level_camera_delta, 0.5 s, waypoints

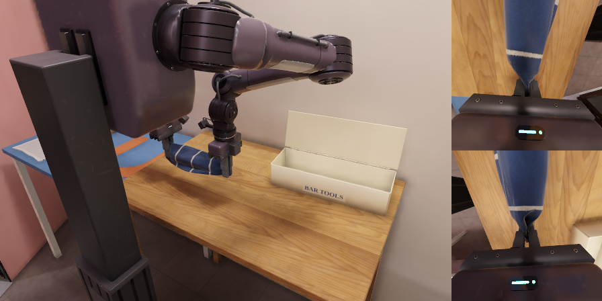R -25 533 842, 0 100 1, 59 -1 81, 7. L -229 532 989, 1 100 0, -59 0 -81, 7. Base. Camera 659, -3 48 88, 100 5 0

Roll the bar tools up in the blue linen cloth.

R500474502499500500498 L500474500500499500498 B500500500
